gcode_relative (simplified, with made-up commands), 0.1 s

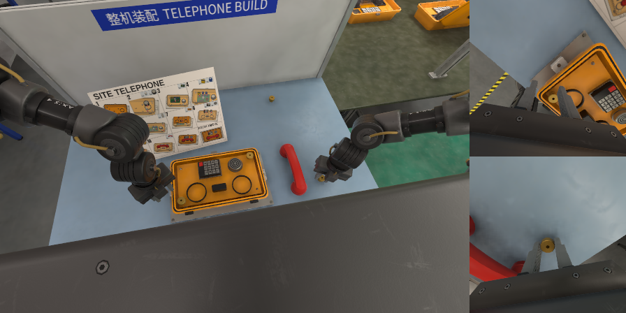R 326 -389 824, 0 0 -100, -49 -87 0, 26. L 331 181 932, 0 0 -100, 57 -82 0, 40. Base. Camera 112 -11 1559, 44 -8 -90, -17 -99 0

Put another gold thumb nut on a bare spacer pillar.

T1 G91 G1 X0.3 Y0.7 Z8.7 A0.0 B0.0 C0.0 S14.4
